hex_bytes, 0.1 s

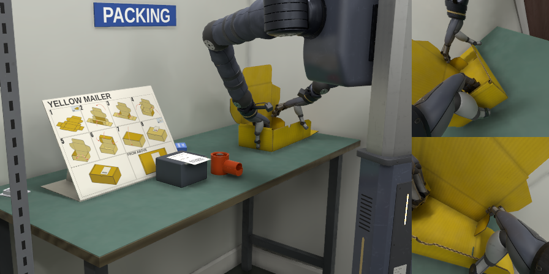R 347 423 1997, -11 99 12, -69 -16 70, 96, tips 15 -36 106, 21 130 107, 4 130 108, -13 131 104, -31 125 83. L 218 461 1836, 5 100 6, -62 8 -78, 46, tips 16 -19 127, 20 -86 128, 4 -74 125, -12 -84 122, -28 -86 110. Base. Camera 486, 0 23 97, 100 0 0

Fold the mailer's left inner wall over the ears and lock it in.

80080080080080080000080080080080080080080080080080080080080080080080180D8067DA8037FDF498007F57F17FC8077F480C8127FF8008137F3800800800800800800
